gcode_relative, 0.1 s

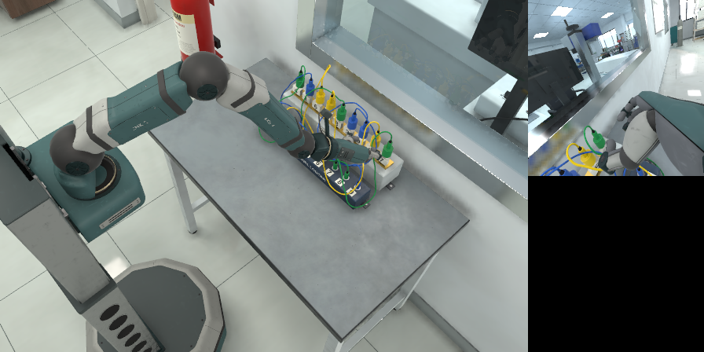R 707 -339 1057, 83 18 -52, 16 -98 -8, 25, tips 17 19 107, 16 74 108, 7 44 74. Base. Camera -70 -766 2125, 38 42 -82, 73 -68 -1

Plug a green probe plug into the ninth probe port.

G91 G1 X-14.3 Y18.8 Z-2.4 A0.9 B2.4 C0.9 S24.8
